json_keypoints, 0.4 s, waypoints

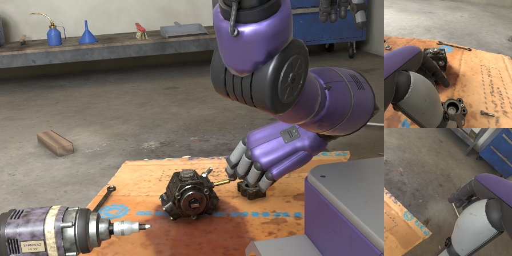R 878 -143 457, 0 0 -100, 100 0 0, 168, tips 26 -18 216, 37 182 218, 7 183 219, -22 184 213, -49 181 180. L 798 140 82, 63 15 -76, 21 -98 -1, 53, tips 27 -27 218, 27 -137 219, 11 -76 130, -17 -70 116, -38 -68 105. Camera -415 474 598, 95 -14 -30, -16 -98 -6
{"right": {"points": [877.7, -142.9, 577.4, 783.5, -142.7, 457.5, 971.5, -142.9, 457.2], "thumb": [26.1, -18.5, 216.2], "index": [36.9, 182.3, 218.3], "middle": [6.9, 183.1, 219.3], "ring": [-21.9, 183.8, 212.8], "little": [-49.1, 180.7, 180.0]}, "left": {"points": [722.0, 122.1, 173.1, 805.9, 104.0, 81.6, 790.3, 175.4, 82.4], "thumb": [26.7, -27.2, 217.6], "index": [26.5, -136.7, 219.4], "middle": [10.8, -76.1, 130.1], "ring": [-17.3, -70.2, 115.6], "little": [-37.5, -68.5, 104.6]}}

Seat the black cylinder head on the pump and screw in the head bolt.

{"right": {"points": [877.5, -142.7, 577.3, 783.4, -142.6, 457.4, 971.4, -142.9, 457.2]}, "left": {"points": [734.0, 123.6, 125.0, 815.5, 102.0, 32.2, 800.9, 173.3, 31.3], "thumb": [26.7, -28.1, 217.6], "index": [26.6, -135.8, 219.4], "middle": [10.8, -76.1, 130.2], "ring": [-17.3, -70.3, 115.6], "little": [-37.1, -68.5, 104.6]}}
